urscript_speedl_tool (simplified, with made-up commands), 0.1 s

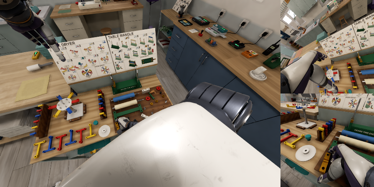R -174 765 177, -48 85 -23, -44 0 90, 61, tips 15 -5 124, 15 99 125, 6 44 74, -10 40 66, -21 39 60. L -317 214 334, 0 100 0, 63 0 -78, 96, tips 15 12 123, 21 -106 124, 4 -106 125, -13 -107 122, -28 -104 102. Base. Head -39 57. Camera 782, 0 84 54, 100 0 0

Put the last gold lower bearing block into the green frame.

right: speedl(in_tool([0.000, 0.000, 0.000, 0.00, 0.00, 0.00]), a=5)
right: rq_move(111)
right: set_thumb([0.000, 0.025, 0.000])
right: set_index([0.000, -0.025, 0.000])
right: set_middle([0.000, 0.000, 0.000])
right: set_ring([0.000, 0.000, 0.000])
right: set_little([0.000, 0.000, 0.000])
left: speedl(in_tool([0.000, 0.000, 0.000, 0.00, 0.00, 0.00]), a=5)
left: rq_move(0)
left: set_thumb([0.000, 0.000, 0.000])
left: set_index([0.000, 0.000, 0.000])
left: set_middle([0.000, 0.000, 0.000])
left: set_ring([0.000, 0.000, 0.000])
left: set_little([0.000, 0.000, 0.000])
set_base([0.000, 0.000, 0.00])
set_head([0.00, 0.00])
